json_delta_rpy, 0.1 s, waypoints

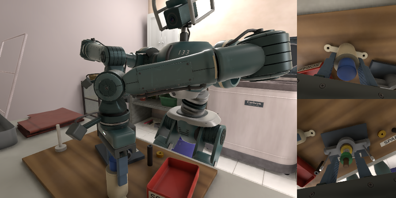R 424 7 930, 1 1 -100, -22 -98 -1, 37. L 526 149 868, 0 -1 -100, -22 -97 1, 49. Base. Camera 714 437 1125, -70 -68 -23, -70 72 0

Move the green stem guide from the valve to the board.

{"right": {"position": {"x": 0.6, "y": -0.2, "z": 0.9}, "rotation": {"roll": -0.2, "pitch": 0.3, "yaw": -0.2}}, "left": {"position": {"x": -0.8, "y": 0.5, "z": -4.0}, "rotation": {"roll": 0.3, "pitch": 0.2, "yaw": 0.5}, "grip": 0.36}, "base": {"forward": -0.1, "left": -0.1, "turn_left": 0.0}}
